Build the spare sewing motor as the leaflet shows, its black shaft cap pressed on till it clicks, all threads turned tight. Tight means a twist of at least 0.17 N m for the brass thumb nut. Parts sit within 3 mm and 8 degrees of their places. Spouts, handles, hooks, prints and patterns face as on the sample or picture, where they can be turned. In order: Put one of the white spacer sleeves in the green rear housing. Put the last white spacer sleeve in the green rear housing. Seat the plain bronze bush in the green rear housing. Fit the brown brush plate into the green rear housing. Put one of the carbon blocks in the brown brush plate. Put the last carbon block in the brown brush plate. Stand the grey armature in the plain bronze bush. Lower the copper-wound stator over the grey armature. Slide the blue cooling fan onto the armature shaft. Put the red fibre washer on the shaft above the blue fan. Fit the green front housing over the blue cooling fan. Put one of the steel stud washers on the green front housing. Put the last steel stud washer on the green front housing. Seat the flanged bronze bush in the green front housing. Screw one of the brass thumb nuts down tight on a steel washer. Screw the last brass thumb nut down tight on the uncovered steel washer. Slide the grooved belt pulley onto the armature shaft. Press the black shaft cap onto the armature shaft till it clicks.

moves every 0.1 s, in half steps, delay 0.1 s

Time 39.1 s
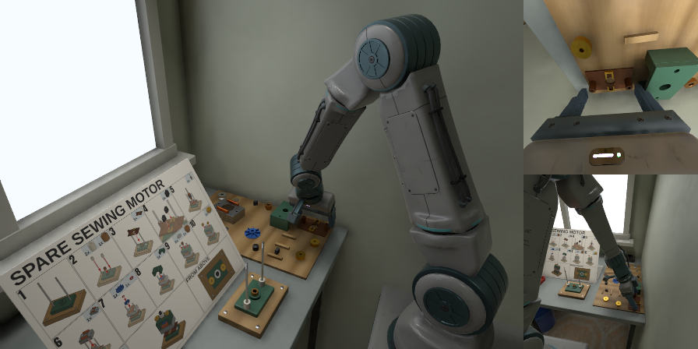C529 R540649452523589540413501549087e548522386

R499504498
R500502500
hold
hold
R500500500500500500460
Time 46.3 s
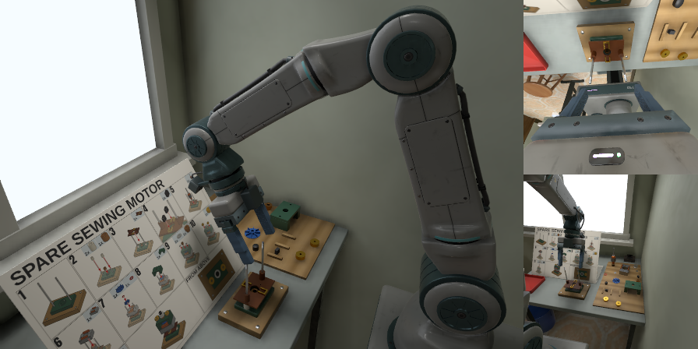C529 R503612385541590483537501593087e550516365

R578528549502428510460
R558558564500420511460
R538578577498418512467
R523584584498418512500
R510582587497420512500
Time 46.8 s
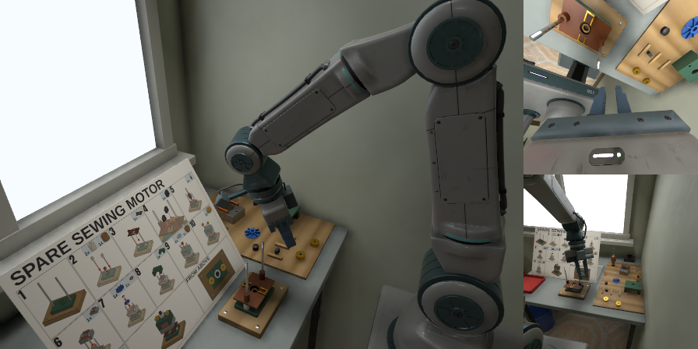C529 R517626401534594510470501595018e557514364

R494580592496422511500
R481570591495428509500
R473560584495436509500
R474544566494452507500
R481530546498468505500
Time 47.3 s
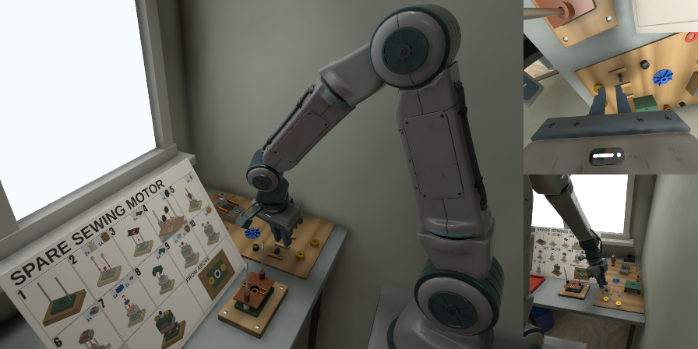C529 R514642422517597520422501562018e549518375

R488514523499484503500
hold
R498500501
hold
R501502502
R501510502500498500500
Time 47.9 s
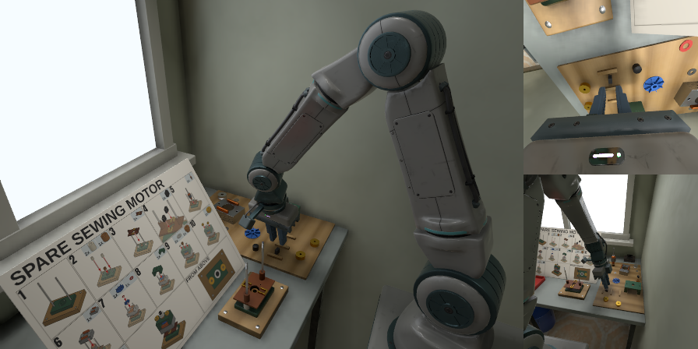C529 R512644425514597521417500556018e548519378

R500522500
R500528500500498500500
R500526500
R500522500
R499518498
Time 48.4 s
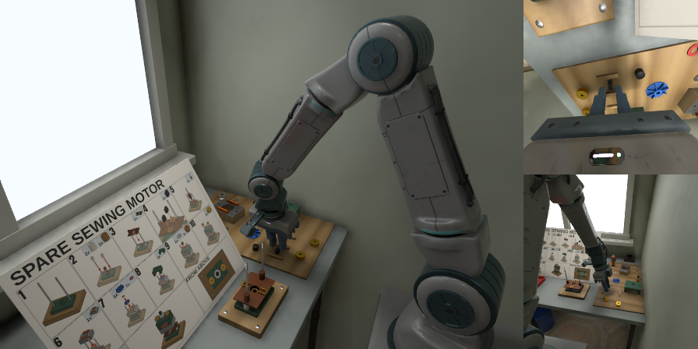C529 R512650425514597521416500555018e544522380

R500512500
hold
hold
R500498500501500502482
hold
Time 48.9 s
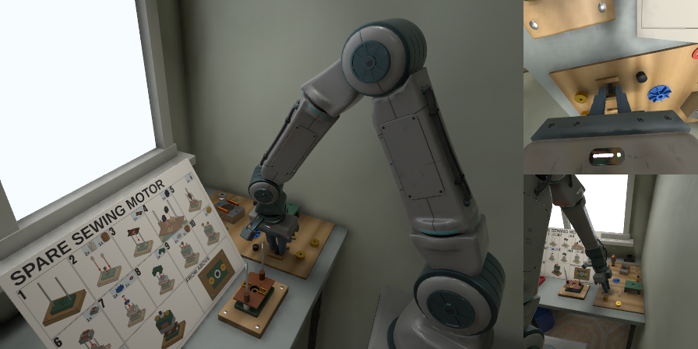C529 R512652425514597521417500555007e543522381

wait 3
R500500500
hold
hold
R500480500
R497462497500502500500
R482450488500516500500
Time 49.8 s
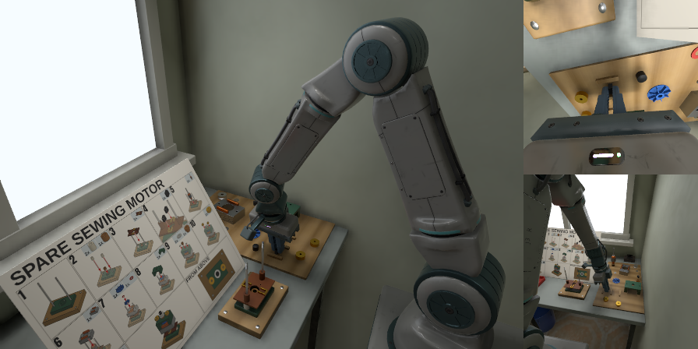C529 R512649425513597521417500555007e546521379

R463452479499536498500
R444462467499556498500
R433474457500568500500
R434482448500576500500
R440484441500578500500
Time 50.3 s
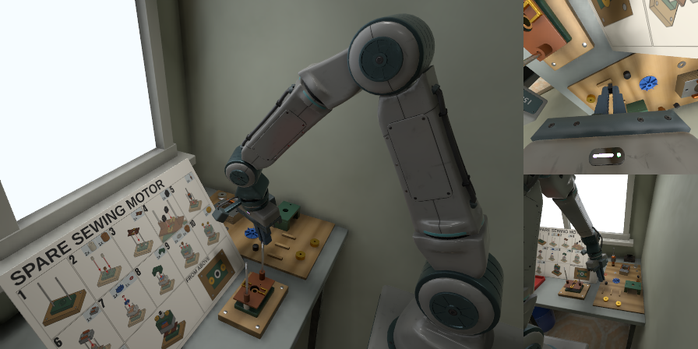C529 R500639417521597514447500585007e541522375

R450486435500578500500
R457488431498578501500
R467490425498580501500
R477492423500578500500
R501492421500568500500
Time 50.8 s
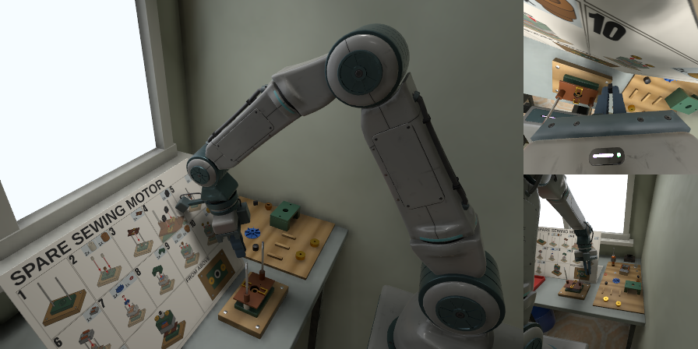C529 R488636400525597496514500599007e535523371

R522494425500556500500
R536496443498534501500
R535498465500514500500
R522500486
R509500496500500500500
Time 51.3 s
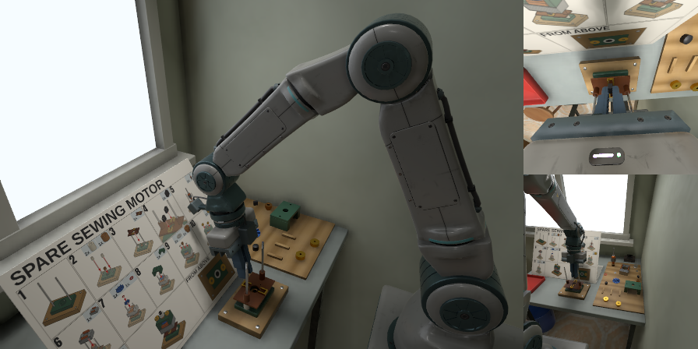C529 R494635385522597488546500589007e542519366

hold
hold
R500508500
R500516500
R501520502
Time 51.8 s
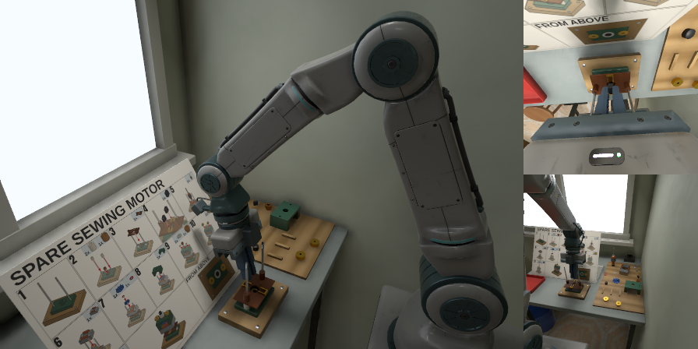C529 R495636385522597488546500589007e541520366

R501518502500502500500
R502516499
R500512500
R498510501
R496508502
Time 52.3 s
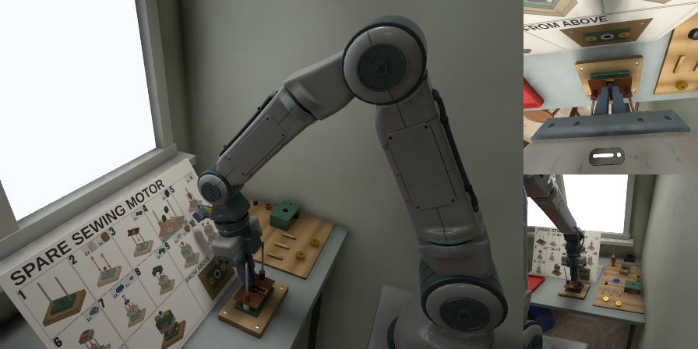C529 R495640385522597488547500588007e538521367

R496506502
hold
hold
R500500500500500500510
R500500500500500500507
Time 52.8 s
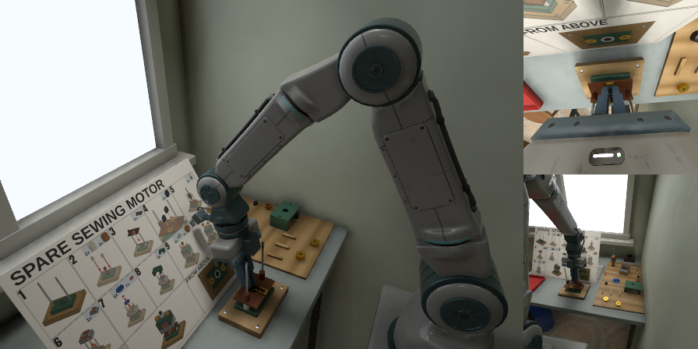C529 R494641385523597488547500588008e538521367

hold
hold
hold
hold
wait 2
R500480500
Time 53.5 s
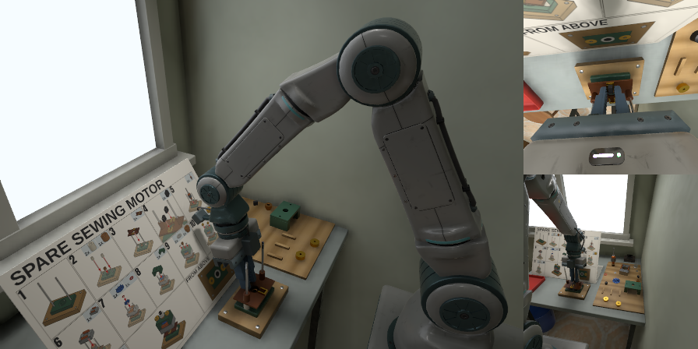C529 R494641385522597488547500588014e538521367

R500456500
R501424502
R501404502
R499392503
R500398509499498498504
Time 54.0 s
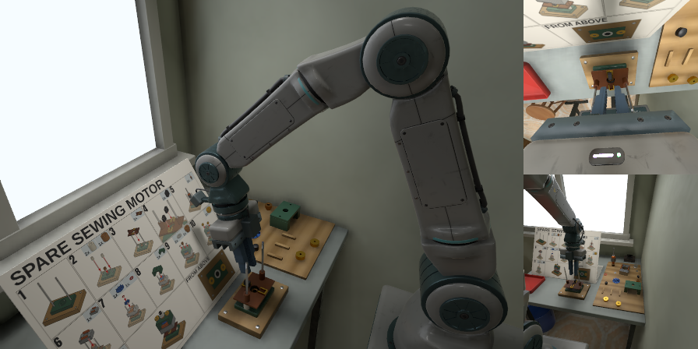C529 R494625386522597488547500588014e549516363

R503438542498490494500
R504484579496480491500
R503520603494476487500
R503534608494476487500
R505538607497476488500e437538547
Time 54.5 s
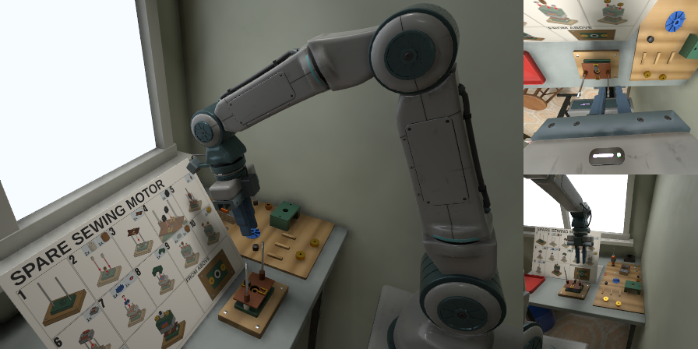C529 R495615399529595488537500593018e546518367

R505540607497476488500
R504538605497476488500
R503538608499476487500
R503538608499474487500
R502538606499474487500
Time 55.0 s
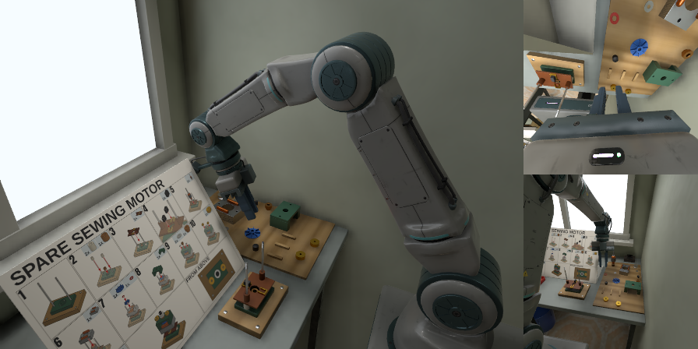C529 R496625427541591492516501599018e531529381

R503538608501476487500
R505538607501476487500
R503538608502476488500
R504536609503476488500
R503536608503476488500
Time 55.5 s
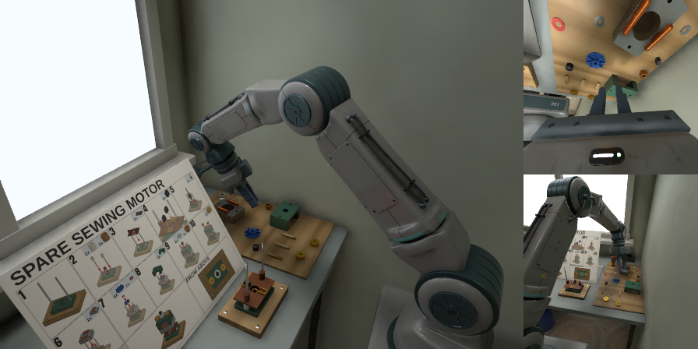C529 R497636457553585503492501600018e520548399

R503534601503476488500
R501530587502480490500
R500522565504484494500
R501512537503490497500
hold
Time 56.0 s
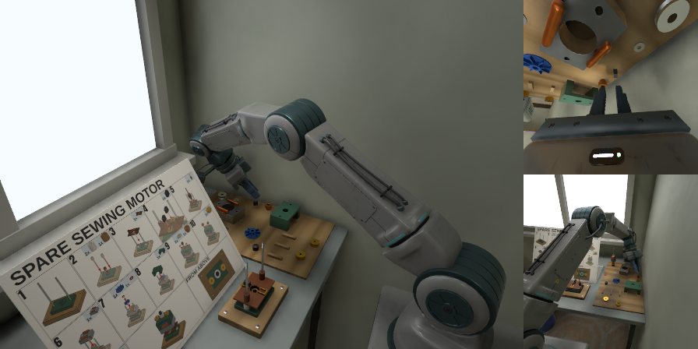C529 R498644479559580514475501597018e516563408

hold
R497500499
hold
R500502500
R500510500500502500500
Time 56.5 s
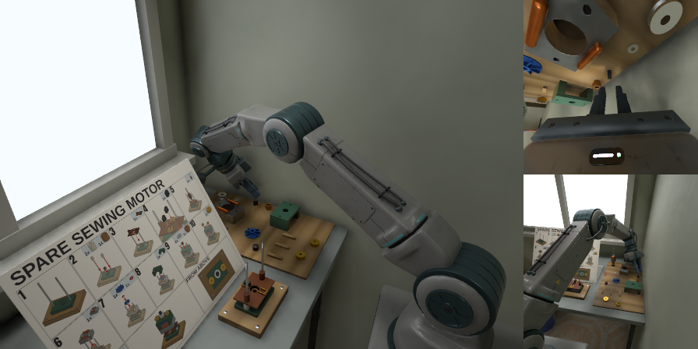C529 R498644479559580515475501597018e516563408

R500522500500504500500
R500528500500506500500
R500526500
R500522500
R500520500
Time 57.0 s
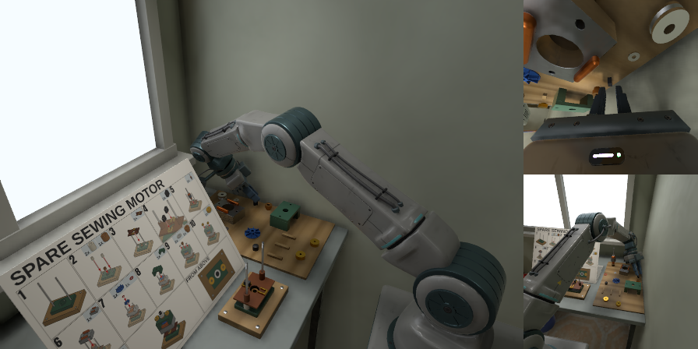C529 R498649480559580513478501597018e515567410

hold
hold
hold
R500500500500500500482
hold
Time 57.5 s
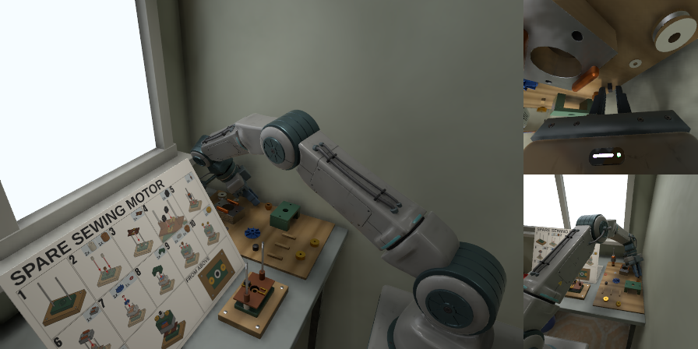C529 R498651480559580513478501597018e515568410

hold
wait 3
R499478498
R499456494500502500500
R493430475500506500500
R488422453500512500500
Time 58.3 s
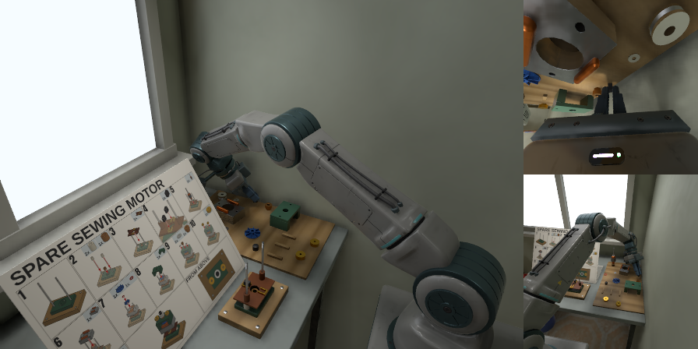C529 R498646479559580513478501598007e516563408

R481416430500518500500
R479418417500520500500
R477420412500522500500
R476422410499522498500
R479428407497524499500
